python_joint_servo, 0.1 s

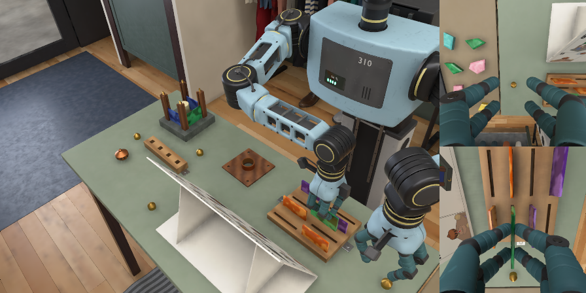R joints 82 -6 -90 85 -98 90 92, 365 126 115, 0 0 -100, -100 3 0, 0, tips 19 -7 130, 19 8 131, -19 7 130, -19 -8 130. L joints 99 64 -85 98 -84 103 -55, 476 325 251, 0 0 -100, 0 -100 0, 34, tips 19 25 131, 19 -25 131, -19 -25 131, -19 25 131. Torso joints 727. Base. Camera 902 434 895, -45 -59 -67, -74 67 -10
right.servo_j([1.434, -0.097, -1.568, 1.490, -1.713, 1.572, 1.611])
right.gripper.move(0.000)
right.move_thumb(0.019, -0.007, 0.130)
right.move_index(0.019, 0.008, 0.131)
right.move_middle(-0.019, 0.007, 0.130)
right.move_ring(-0.019, -0.008, 0.130)
left.servo_j([1.735, 1.109, -1.477, 1.706, -1.465, 1.798, -0.958])
left.gripper.move(0.034)
left.move_thumb(0.019, 0.025, 0.131)
left.move_index(0.019, -0.025, 0.131)
left.move_middle(-0.019, -0.025, 0.131)
left.move_ring(-0.019, 0.025, 0.131)
torso.move(0.727)
base.move(0.000, 0.000, 0.000)

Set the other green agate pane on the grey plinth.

right.servo_j([1.477, 0.101, -1.504, 1.731, -1.659, 1.640, 1.763])
right.move_thumb(0.019, 0.009, 0.123)
right.move_index(0.019, -0.016, 0.117)
right.move_middle(-0.019, -0.017, 0.117)
right.move_ring(-0.019, 0.014, 0.118)
left.servo_j([1.735, 1.108, -1.477, 1.707, -1.465, 1.799, -0.956])
